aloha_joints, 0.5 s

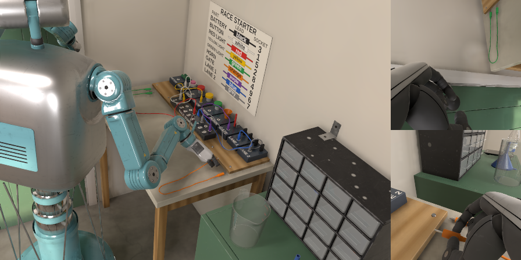R joints -16 24 18 118 -22 -98 135, 275 -565 25, 42 -41 -81, -70 -71 0, 0, tips 18 35 106, 19 56 108, 7 44 63. L joints 118 16 -94 129 76 -113 91, 383 102 295, 4 50 -87, -99 10 1, 12, tips 18 -28 107, 17 -66 108, 7 -44 74. Torso joints 316. Base. Camera -888 -670 994, 81 13 -58, 23 -97 9
[2.054, 0.279, -1.649, 2.247, 1.319, -1.971, 1.582, 0.13, 0.018, -0.028, 0.107, 0.017, -0.066, 0.108, 0.007, -0.044, 0.074, -0.282, 0.413, 0.315, 2.054, -0.380, -1.716, 2.350, 0.00, 0.018, 0.035, 0.106, 0.019, 0.056, 0.108, 0.007, 0.044, 0.063, 0.316, 0.000, 0.000, 0.000]

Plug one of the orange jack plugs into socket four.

[2.054, 0.279, -1.648, 2.248, 1.320, -1.971, 1.582, 0.13, 0.017, -0.028, 0.107, 0.017, -0.066, 0.108, 0.006, -0.044, 0.075, -0.136, 0.616, 0.276, 2.194, -0.058, -1.977, 1.908, 0.00, 0.019, 0.040, 0.103, 0.020, 0.051, 0.104, 0.007, 0.044, 0.063, 0.316, 0.000, 0.000, 0.000]
